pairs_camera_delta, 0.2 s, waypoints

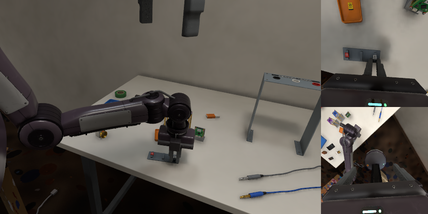R 7 -127 314, -4 87 49, 52 43 -74, 110. L 48 174 726, -2 83 56, 98 12 -13, 11. Camera 1323, 4 -87 -49

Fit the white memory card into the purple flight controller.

R: position x=+0 y=+0 z=+0 rotation rx=+0.0 ry=+0.0 rz=+0.0 | L: position x=+0 y=-7 z=-4 rotation rx=+1.0 ry=+0.2 rz=-0.2 grip=-8
